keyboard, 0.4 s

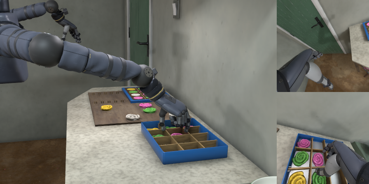R 124 390 1055, 4 98 19, 98 0 -21, 40, tips 15 8 124, 15 84 125, 6 43 74, -10 40 66, -22 39 60. L -390 171 1908, 0 100 0, -68 0 -73, 96, tips 15 12 123, 21 -106 124, 4 -106 125, -13 -107 122, -28 -104 102. Base. Camera 436, 0 24 97, 100 0 0

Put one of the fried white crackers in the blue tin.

R> d4 r29 w36 k2 e4 z3 thumb 0 -2 0 index 0 3 0
